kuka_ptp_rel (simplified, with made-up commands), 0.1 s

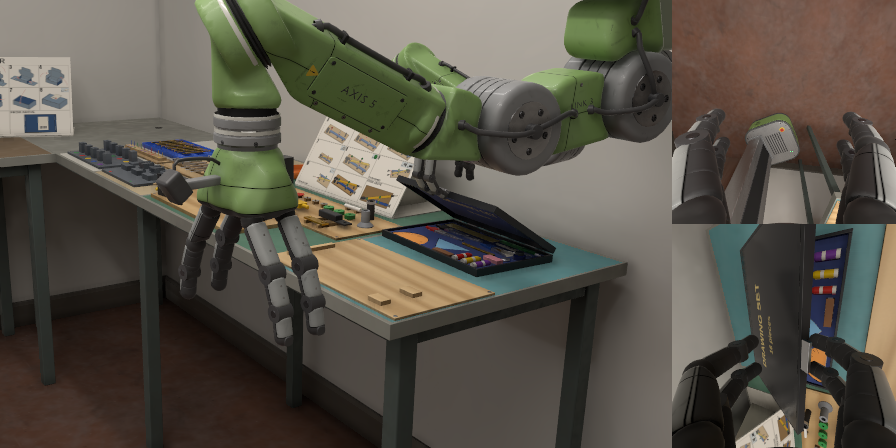R joints 18 -7 46 74 81 161 22, 412 -416 143, -23 -36 -90, 50 76 -43, 55, tips 19 -35 146, 18 36 146, -18 36 147, -18 -35 147. L joints 54 -18 87 46 113 155 -143, 320 531 217, 0 0 -100, 92 -38 0, 126, tips 18 74 147, 18 -74 147, -18 -74 147, -18 74 147. Torso joints 776. Base. Camera -54 1159 495, 40 -88 -26, -91 -42 3

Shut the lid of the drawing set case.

R: PTP_REL {A1 -0.28, A2 1.81, A3 -4.80, A4 1.95, A5 3.77, A6 -2.77, A7 3.72}
R: GRIP(54.7)
